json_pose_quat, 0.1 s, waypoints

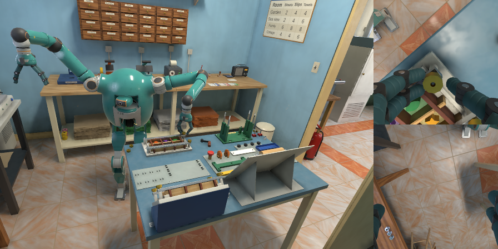R 373 -481 407, 0 0 -100, 0 100 0, 126, tips 0 -75 146, 12 74 147, -12 74 147. L 353 403 77, 1 0 -100, 51 86 1, 26, tips 0 22 146, 12 -21 146, -12 -21 147. Base. Camera 1650 128 805, -87 19 -45, 17 98 9
{"right": {"position": [0.373, -0.481, 0.407], "rotation": [0.000, 0.000, 1.000, 0.000], "gripper": 0.126, "thumb": [0.000, -0.075, 0.146], "index": [0.012, 0.074, 0.147], "middle": [-0.012, 0.074, 0.147]}, "left": {"position": [0.353, 0.403, 0.077], "rotation": [0.007, 0.266, 0.964, 0.002], "gripper": 0.026, "thumb": [0.000, 0.022, 0.146], "index": [0.012, -0.021, 0.146], "middle": [-0.012, -0.021, 0.147]}, "base": [0.000, 0.000, 0.000]}

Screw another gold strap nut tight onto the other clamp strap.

{"right": {"position": [0.373, -0.481, 0.408]}, "left": {"position": [0.351, 0.402, 0.077], "rotation": [0.005, 0.016, 1.000, 0.000], "index": [0.012, -0.021, 0.147]}}
